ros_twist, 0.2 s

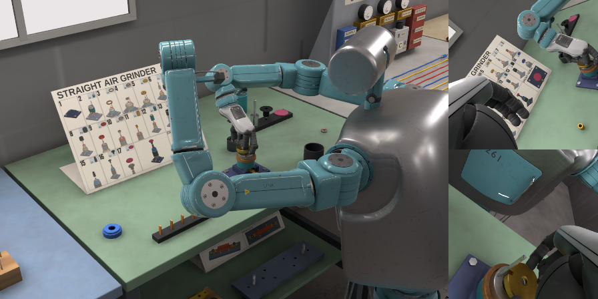R 507 45 79, -1 -2 -100, -91 41 0, 23, tips 16 21 107, 16 73 107, 6 45 63. L 491 328 291, 0 -1 -100, -71 71 0, 56, tips 15 -12 124, 21 -82 125, 4 -83 125. Base. Camera -268 1244 861, 51 -72 -48, -82 -57 -1

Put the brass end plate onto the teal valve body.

right_twist: {linear: {x: -0.007, y: -0.012, z: -0.002}, angular: {x: 0.02, y: 0.06, z: 0.01}}
right_gripper: {position: 0.008}
right_thumb: {thumb_x: 0.000, thumb_y: 0.000, thumb_z: 0.000}
right_index: {index_x: 0.000, index_y: 0.000, index_z: 0.000}
right_middle: {middle_x: 0.000, middle_y: 0.000, middle_z: 0.000}
left_twist: {linear: {x: 0.000, y: 0.000, z: 0.000}, angular: {x: 0.00, y: 0.00, z: 0.00}}
left_gripper: {position: 0.056}
left_thumb: {thumb_x: 0.000, thumb_y: 0.000, thumb_z: 0.000}
left_index: {index_x: 0.000, index_y: 0.000, index_z: 0.000}
left_middle: {middle_x: 0.000, middle_y: 0.000, middle_z: 0.000}
cmd_vel: {linear: {x: 0.000, y: 0.000}, angular: {z: 0.00}}
